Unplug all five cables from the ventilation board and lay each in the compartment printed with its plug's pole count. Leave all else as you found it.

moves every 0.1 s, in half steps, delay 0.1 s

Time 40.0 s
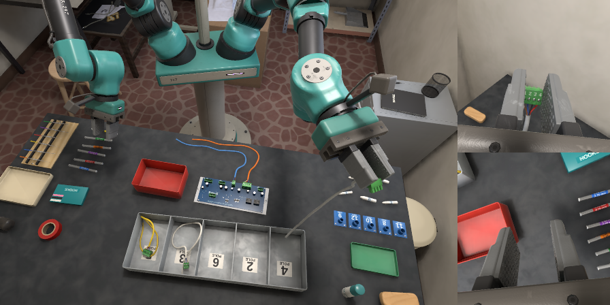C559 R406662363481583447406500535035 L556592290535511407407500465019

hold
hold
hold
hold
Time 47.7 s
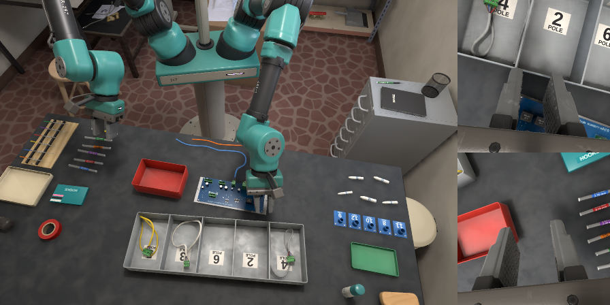C559 R406662363481583447406500535035 L521684315502581441400502500025

L436514587516522501500
L446522575513518500500
L452532564510512501500
L466538546508506502500
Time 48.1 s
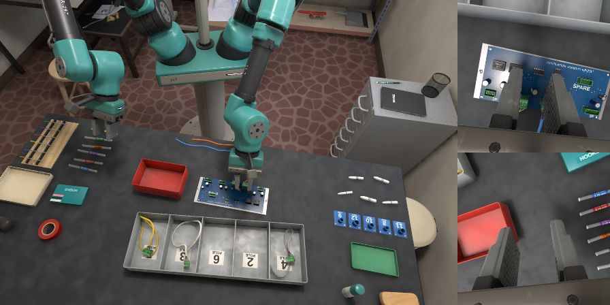C559 R406662363481583447406500535035 L508686333493586450401501515025

L475536532504504501500
L485530520
L492522512
L496510505
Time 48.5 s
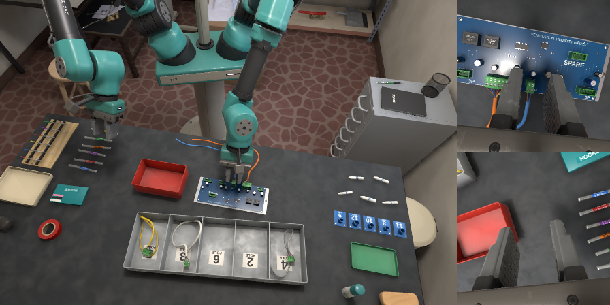C559 R406662363481583447406500535035 L502694340491588453402500518025

hold
hold
hold
L500508500
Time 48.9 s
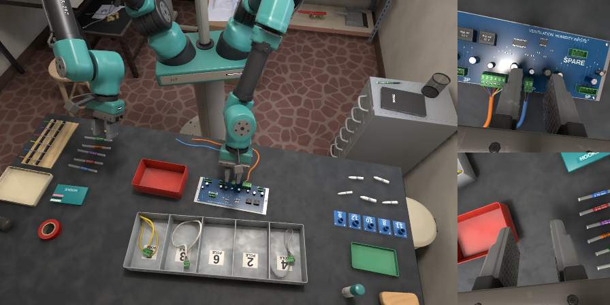C559 R406662363481583447406500535035 L502695341491588453402500518025

L500516500
L500526500
L501532498500502500500
L503534499
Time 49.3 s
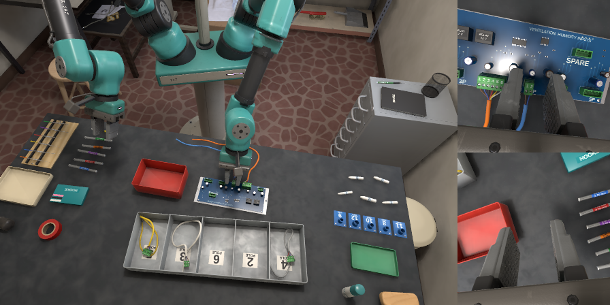C559 R406662363481583447406500535035 L502699341491588453402500519025

L502532501
L500522500
L500512500
L500506500
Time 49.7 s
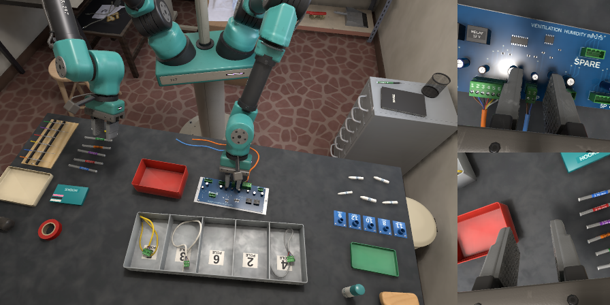C559 R406662363481583447406500535035 L502705341491588453402500519025

hold
hold
L500500500500500500475
hold
hold
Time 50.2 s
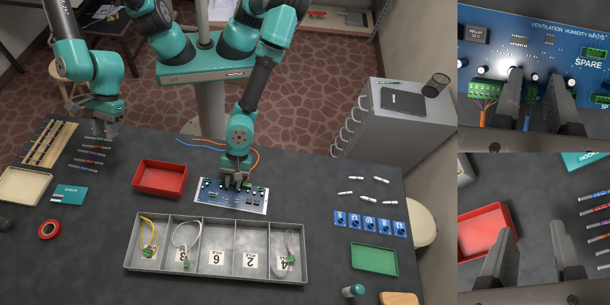C559 R406662363481583447406500535035 L502705341491588453402500519022

hold
hold
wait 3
L500498500
L500494500
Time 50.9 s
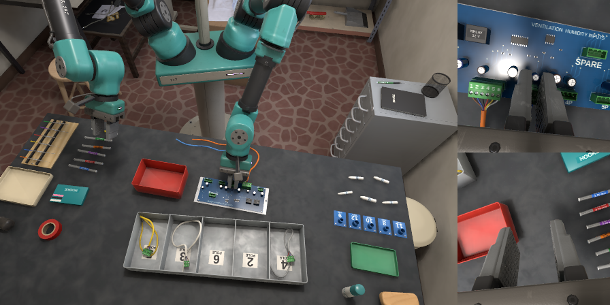C559 R406662363481583447406500535035 L502705341491588453402500519009

L500486500
L500476500
L501460498496498499500
L502448494492496499500
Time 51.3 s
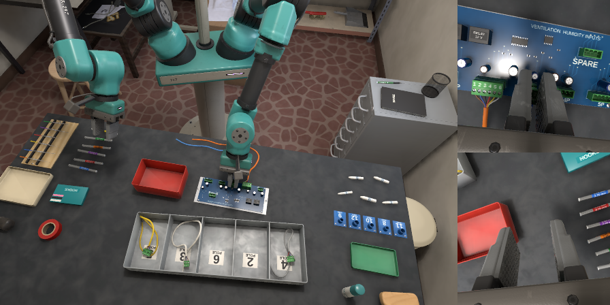C559 R406662363481583447406500535035 L502702341491588453402500519009

L503434490487494500500
L506420487484492499500
L507404485477490499500
L507396483475490500500
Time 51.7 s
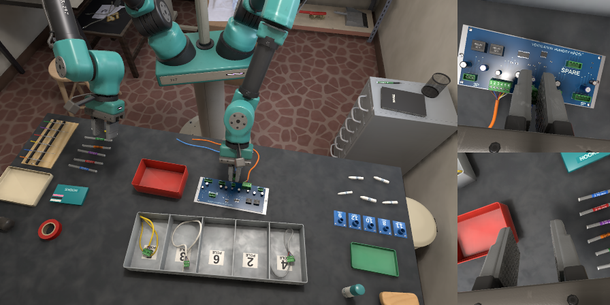C559 R406662363481583447406500535035 L503686339494582443401502514009

L508390482475490500500
L509392480475490498500
L506388481473488498500
L506390483473488500500
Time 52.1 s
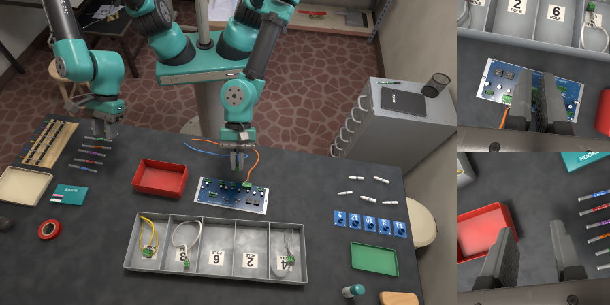C559 R406662363481583447406500535035 L505662335500570428400505505009

L508390482473488500500
L511388480473490500500
L509394480473490498500
L512396475475488498500
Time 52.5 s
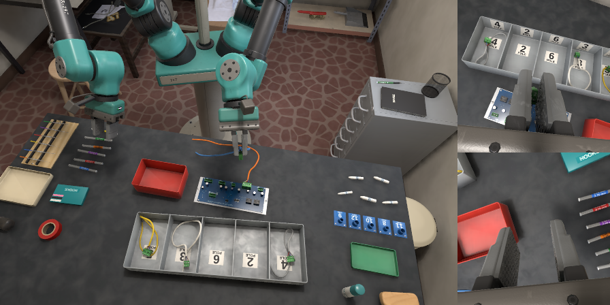C559 R406662363481583447406500535035 L507638331507554416400505496009

L517402461475488498500
L522410450475490498500
L527424435477492499500
L533432423479492500500
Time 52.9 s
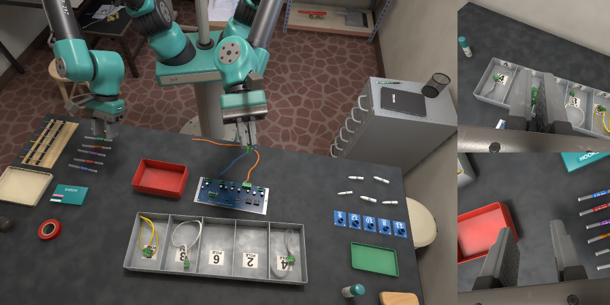C559 R406662363481583447406500535035 L510618322514538409401505487009

L536438415479492500500
L536438413479492500500
L538442414479492500500
L535444417479492500500
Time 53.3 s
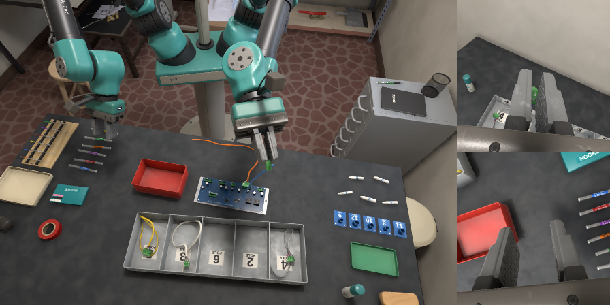C559 R406662363481583447406500535035 L518604303520524405402502480009

L532450428482492498500
L525460441486494498500
L518472457490496499500
L511484472494498500500
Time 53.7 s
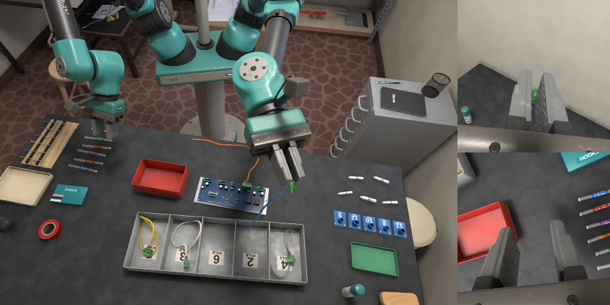C559 R406662363481583447406500535035 L525594289525513404403501475009

L506492487496498501500
hold
hold
hold
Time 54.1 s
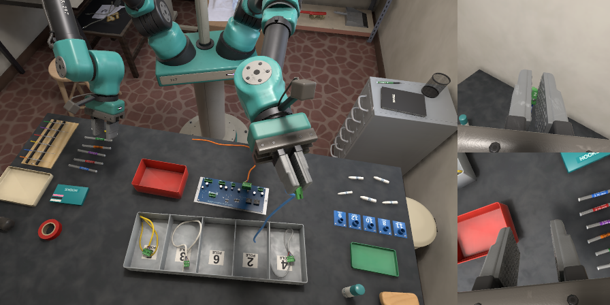C559 R406662363481583447406500535035 L526592287526510404403500474009

hold
hold
hold
hold
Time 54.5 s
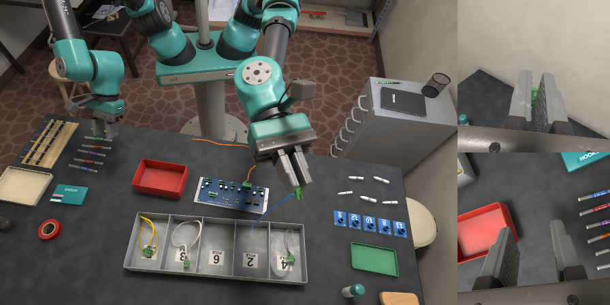C559 R406662363481583447406500535035 L526592287526510404403500474009

hold
hold
hold
hold
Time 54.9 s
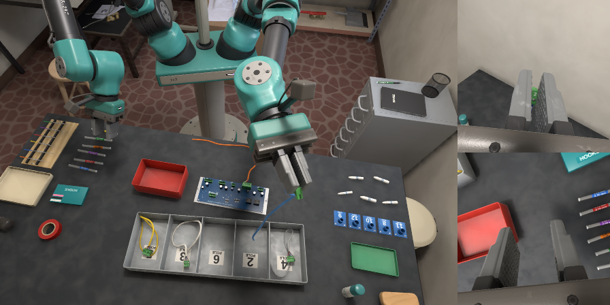C559 R406662363481583447406500535035 L526592287526510404403500474009

hold
hold
hold
hold
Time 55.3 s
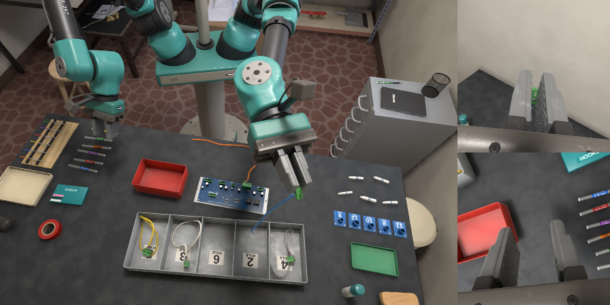C559 R406662363481583447406500535035 L526592287526510404403500474009

hold
hold
hold
hold
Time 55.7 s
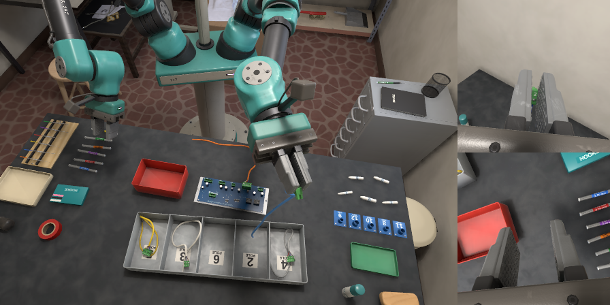C559 R406662363481583447406500535035 L526592287526510404403500474009

hold
hold
hold
hold
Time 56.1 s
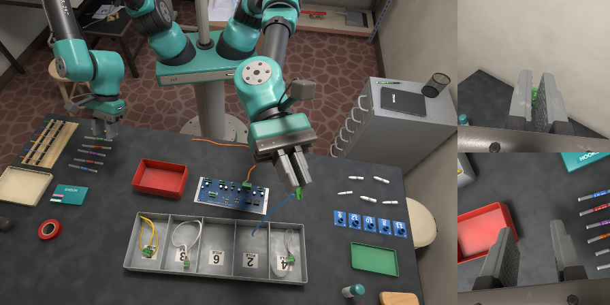C559 R406662363481583447406500535035 L526592287526510404403500474009

hold
hold
L504514506504502499500
L510530509509502499500
L513544513511504497500
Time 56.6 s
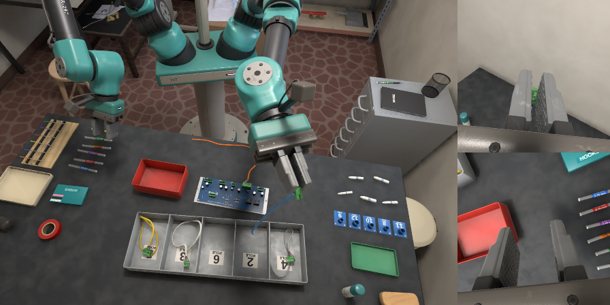C559 R406662363481583447406500535035 L526595287525512404403500475009

L512554514511504497500
L510558507508504496500
L503560497506504496500
L493556481503504497500
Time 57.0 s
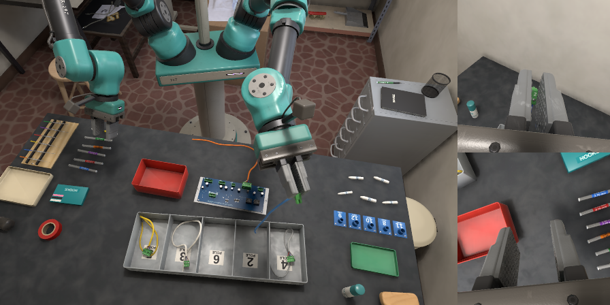C559 R406662363481583447406500535035 L529606289523518404403505477009

L484552465499504497500
L474554450494504500500
L468548441491502503500
L461554439490502505500
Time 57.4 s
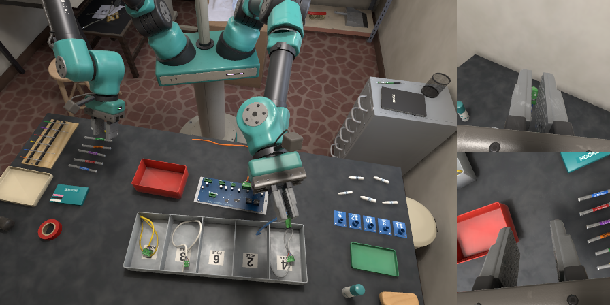C559 R406662363481583447406500535035 L525618281521516403402505480009

L459556445489502507500
L461564458491500510500
L462570473495500509500
L465572485497502510500
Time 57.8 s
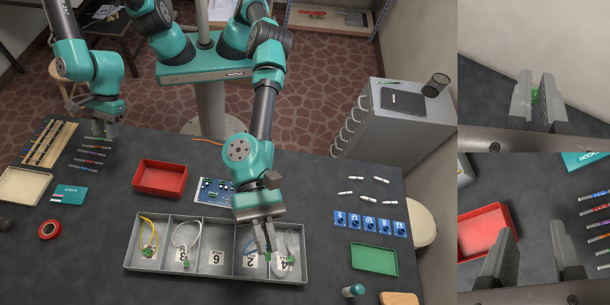C559 R406662363481583447406500535035 L516631271519511403402498480009

L468576494501502509500
L478574510506500508500
L482574524511498506500
L488568536516498503500
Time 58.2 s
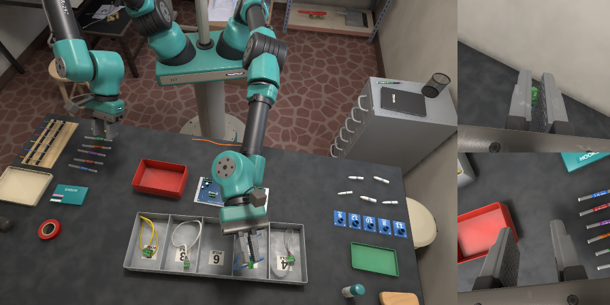C559 R406662363481583447406500535035 L510647271518514403402492481009

L491566541521498500500
L497564543525496500500
L500562540527496500500
L503560537527498500500
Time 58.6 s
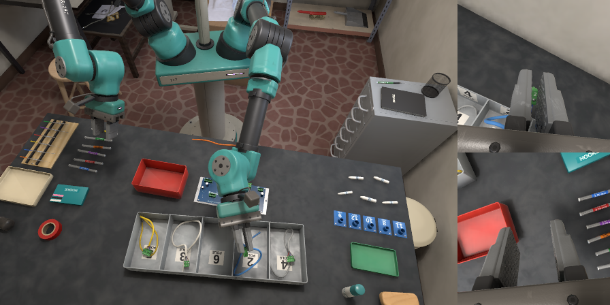C559 R406662363481583447406500535035 L508661279520530407403495478009

L503558528528498498500
L504560520527498500500
L506556513525500502500
L508558507527502502500
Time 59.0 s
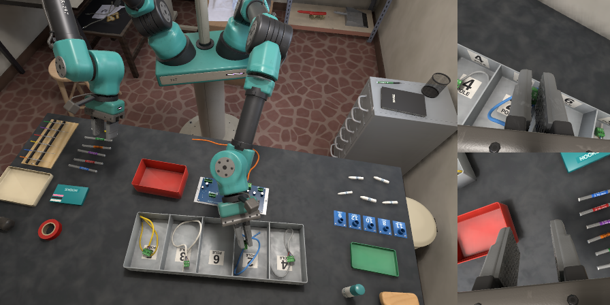C559 R406662363481583447406500535035 L510674285521547414403499476009

L508556502527502502500
L507552498524502504500
L508554496523504505500
L509556497523506505500
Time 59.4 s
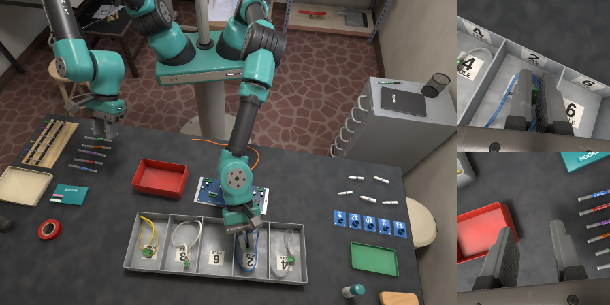C559 R406662363481583447406500535035 L511686285517563425402501479009

L510556501523506505500
L513552506520504504500
L512550508518504504500
L513544513516504503500
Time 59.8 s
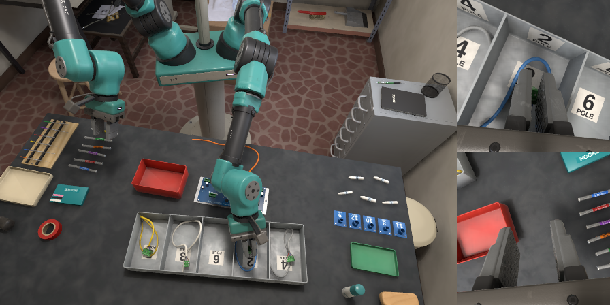C559 R406662363481583447406500535035 L514698286512575435401500483009

L512540514512504502500
L511530510508504501500
L508522509506502502500
L504510506
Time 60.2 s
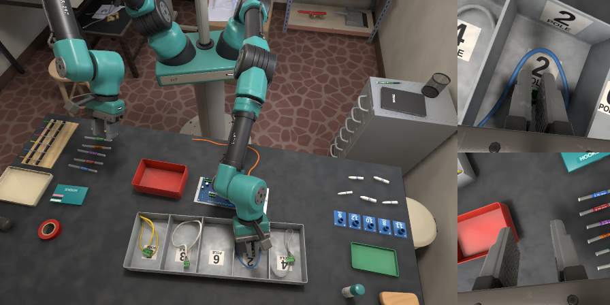C559 R406662363481583447406500535035 L516706288508580441401500486009

hold
hold
L498502499500502500521
hold
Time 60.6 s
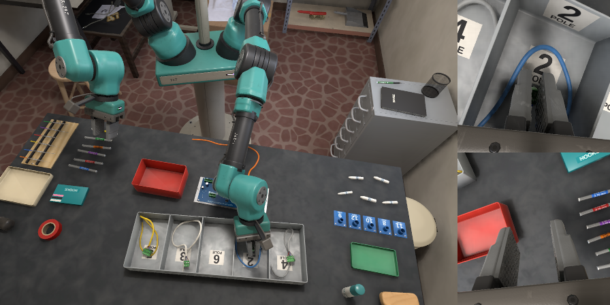C559 R406662363481583447406500535035 L517706289508581442401500486009

hold
L501500498
hold
hold
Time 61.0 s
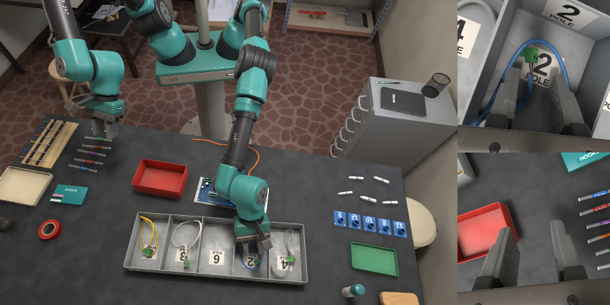C559 R406662363481583447406500535035 L516706289508581442401500487030

hold
hold
hold
L500494500
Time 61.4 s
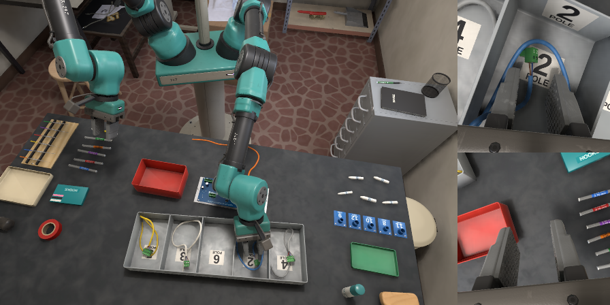C559 R406662363481583447406500535035 L516706289508581442401500487030

L501484503
L501466504
L500452506
L500440513
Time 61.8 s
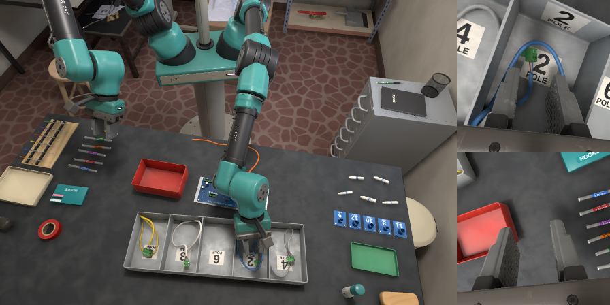C559 R406662363481583447406500535035 L517701289508581442401500487030

L500436519
L500440534503504499500
L497454549504510499515
L495470568506516500500
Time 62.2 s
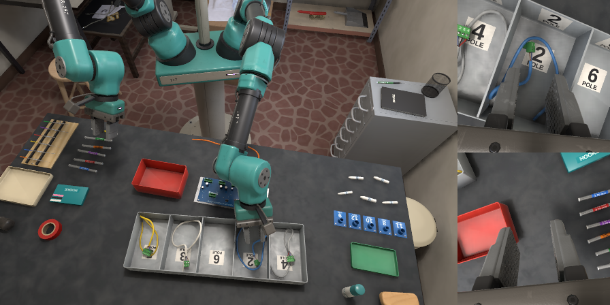C559 R406662363481583447406500535035 L516689295507581442401501489031

L492482584508518501500
L493492594508520501500
L493500601510522501500
L493508601511522499500
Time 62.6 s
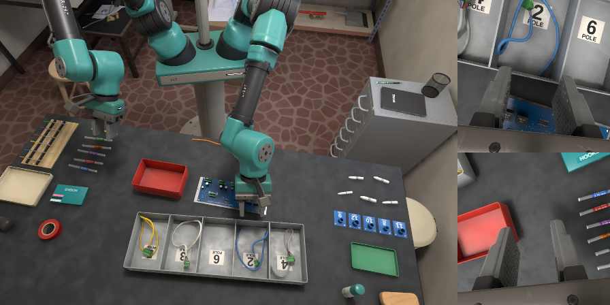C559 R406662363481583447406500535035 L515685313499584446400501503045

L493514594509520499500
L494522582506516500500
L496530566506512502500
L497534547
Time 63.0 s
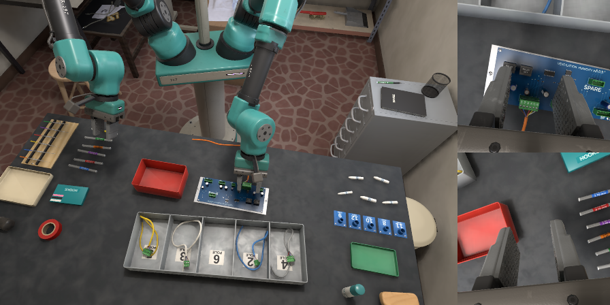C559 R406662363481583447406500535035 L514688332493587451401501516045

L497534535502502501500
L499526523
L498518512
L501508504
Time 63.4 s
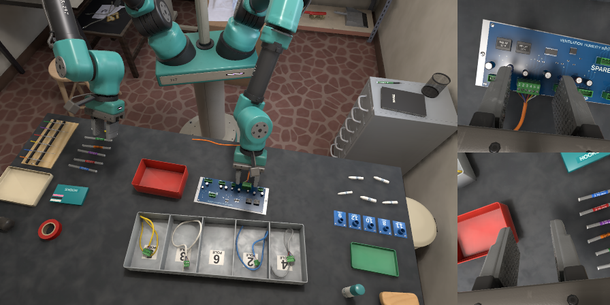C559 R406662363481583447406500535035 L513694338492587452402501518045

L499504502
hold
hold
L500506500500502500500
L502516501
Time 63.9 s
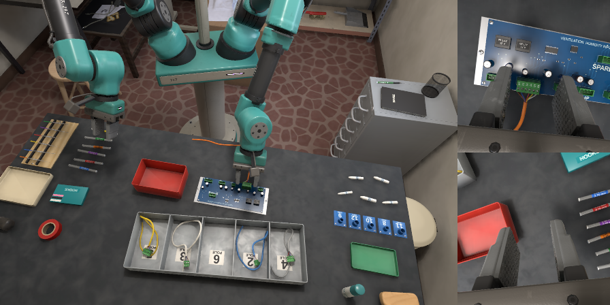C559 R406662363481583447406500535035 L513695339492588452402500518045

L502526501502500501500
L500534500
L500534500
L502532501500502500500
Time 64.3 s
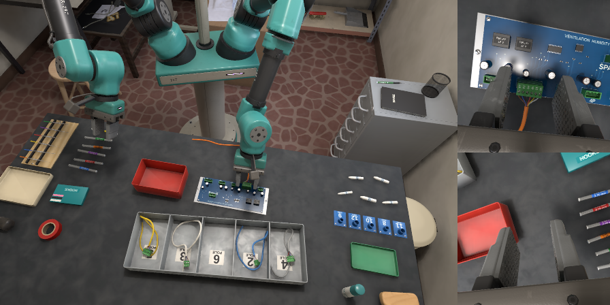C559 R406662363481583447406500535035 L513700339491588453402500518045

L500522500
L500514500
L500504500
L500502500
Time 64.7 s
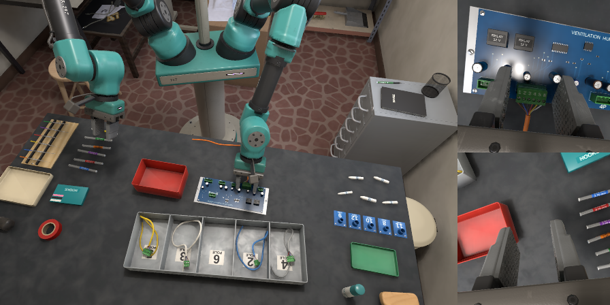C559 R406662363481583447406500535035 L513705339491588453402500519045

hold
L500500500500500500460
L500500500500500500460
L500500500500500500460
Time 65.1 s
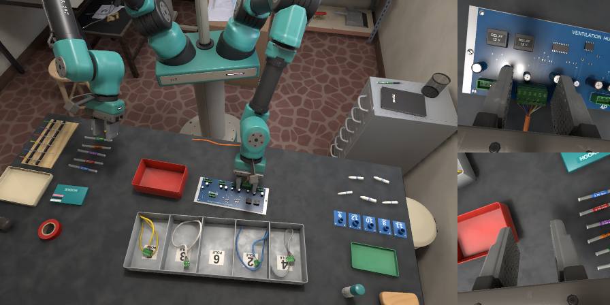C559 R406662363481583447406500535035 L513706339491588453402500519037

L500500500500500500467
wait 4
L500496500
L500494500
L500486500
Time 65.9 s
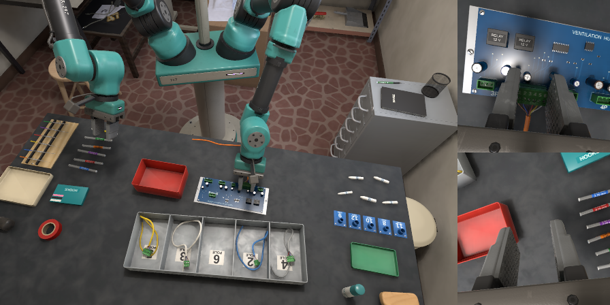C559 R406662363481583447406500535035 L513706339491588453402500519029

L500476500
L501456498496498501500
L502434494492496499500
L503416490487494500500
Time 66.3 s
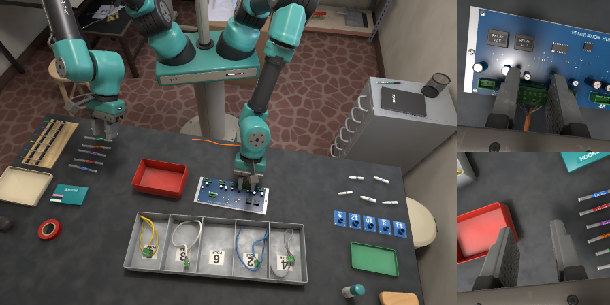C559 R406662363481583447406500535035 L513703339491588453402500519029

L503422490485492500500
L505408485481490500500
L504398480479490500500
L506390481477488499500
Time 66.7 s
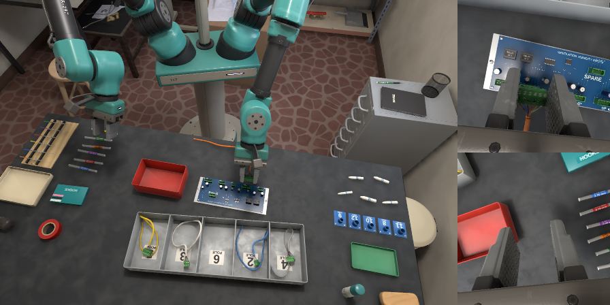C559 R406662363481583447406500535035 L514684336495582443401502513029

L506392481477488499500
L506392481475488498500
L506390481475488498500
L506388481475488498500
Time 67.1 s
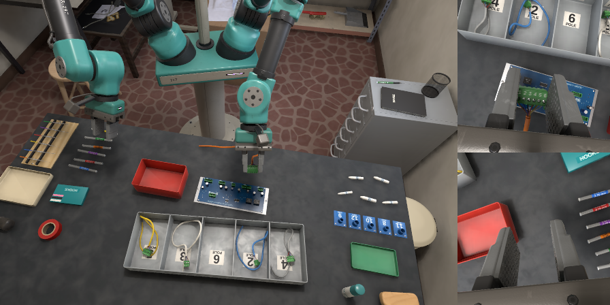C559 R406662363481583447406500535035 L515660332501571429400505503029

L506390481477488499500
L507394479477488499500
L507396477477490499500
L511406466477490499500
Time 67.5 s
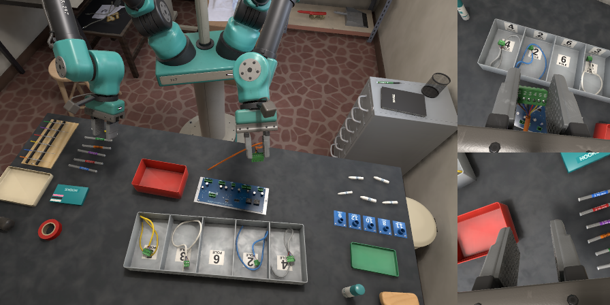C559 R406662363481583447406500535035 L517636328508557418400505493029

L515420452477488499500
L520440433477488499500
L524456419480490498500
L528468406480490498500
